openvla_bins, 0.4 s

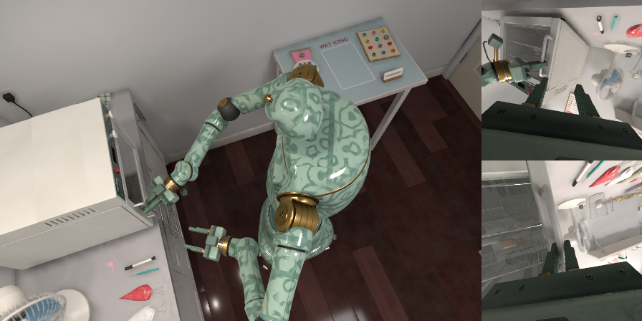R -357 180 1259, -74 68 3, 62 69 -37, 11. L -182 277 1196, -95 -13 28, -23 89 -39, 52. Base. Camera 1428, -8 -42 -91

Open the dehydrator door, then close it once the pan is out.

132 126 128 128 127 126 0 128 128 128 128 128 128 120 128 128 128
